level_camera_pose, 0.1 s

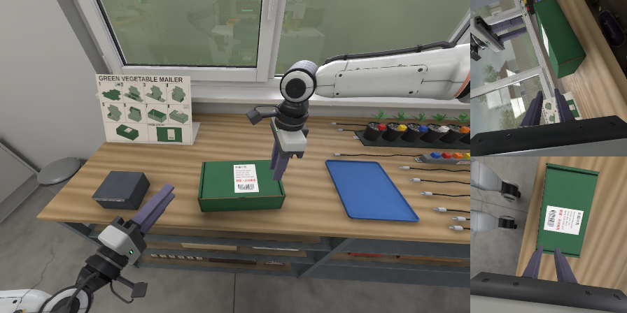R 120 387 325, -1 100 0, -4 0 100, 30. L -183 403 261, 38 7 92, -20 98 1, 30. Base. Head 0 45. Camera 542, 0 71 71, 100 0 0
R530597331499600500496500600030 L454601315538507592480598501030 B500500500 E500500

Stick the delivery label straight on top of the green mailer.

R542594331500600500496500600030 E501500
